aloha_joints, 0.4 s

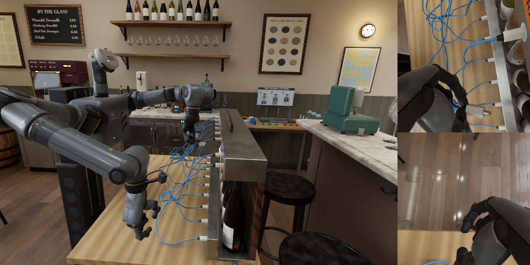R joints 60 117 -85 104 -74 63 -60, 425 -462 178, 34 49 -80, -41 -69 -60, 12, tips 17 26 108, 26 66 109, 6 44 75, -13 40 66. L joints 102 19 -74 57 -74 92 0, 536 -170 335, 26 -59 -76, 43 -64 64, 0, tips 15 -38 107, 25 -54 108, 6 -45 63, -14 -43 56. Torso joints 665. Base. Camera 601 -997 636, -7 96 -28, 100 8 2
[1.777, 0.332, -1.296, 1.003, -1.297, 1.609, -0.006, 0.00, 0.015, -0.038, 0.107, 0.025, -0.054, 0.108, 0.006, -0.045, 0.063, -0.014, -0.043, 0.056, 1.055, 2.033, -1.489, 1.817, -1.286, 1.099, -1.051, 0.12, 0.017, 0.026, 0.108, 0.026, 0.066, 0.109, 0.006, 0.044, 0.075, -0.013, 0.040, 0.066, 0.665, 0.000, 0.000, 0.000]

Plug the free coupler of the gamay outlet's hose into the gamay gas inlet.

[1.777, 0.332, -1.296, 1.004, -1.297, 1.608, -0.003, 0.00, 0.018, -0.043, 0.105, 0.024, -0.049, 0.105, 0.006, -0.045, 0.063, -0.013, -0.043, 0.056, 1.055, 2.034, -1.489, 1.817, -1.286, 1.099, -1.051, 0.12, 0.018, 0.026, 0.108, 0.026, 0.066, 0.108, 0.006, 0.044, 0.074, -0.013, 0.041, 0.066, 0.665, 0.000, 0.000, 0.000]
